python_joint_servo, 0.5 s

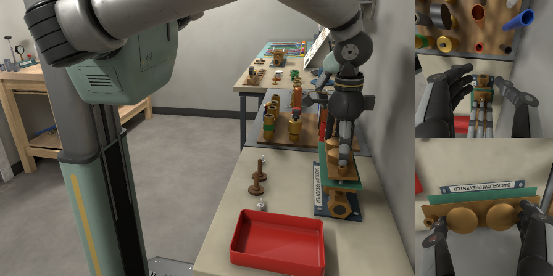R joints 108 0 -119 75 -66 23 75, 583 10 114, 1 0 -100, 0 100 0, 126, tips 0 -76 144, 23 72 146, 0 74 147, -23 73 147. L joints 120 28 -128 92 -66 26 -30, 579 210 166, -1 0 -100, 100 0 -1, 40, tips 0 29 145, 23 -28 146, 0 -28 146, -23 -28 146. Torso joints 763. Base. Camera 483 -725 468, -28 86 -42, 96 28 -5
right.servo_j([1.878, 0.007, -2.077, 1.303, -1.159, 0.410, 1.307])
right.gripper.move(0.126)
right.move_thumb(0.000, -0.076, 0.144)
right.move_index(0.023, 0.072, 0.146)
right.move_middle(0.000, 0.074, 0.147)
right.move_ring(-0.023, 0.073, 0.147)
left.servo_j([2.094, 0.485, -2.240, 1.600, -1.156, 0.457, -0.516])
left.gripper.move(0.040)
left.move_thumb(0.000, 0.029, 0.145)
left.move_index(0.023, -0.028, 0.146)
left.move_middle(0.000, -0.028, 0.146)
left.move_ring(-0.023, -0.028, 0.146)
torso.move(0.763)
base.move(0.000, 0.000, 0.000)

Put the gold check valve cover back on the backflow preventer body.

right.servo_j([1.867, 0.032, -2.072, 1.318, -1.139, 0.402, 1.304])
right.gripper.move(0.116)
right.move_thumb(0.000, -0.070, 0.147)
right.move_middle(0.000, 0.072, 0.147)
right.move_ring(-0.023, 0.072, 0.147)
left.servo_j([2.094, 0.483, -2.240, 1.597, -1.156, 0.459, -0.517])
left.move_index(0.023, -0.027, 0.146)
left.move_ring(-0.023, -0.027, 0.146)
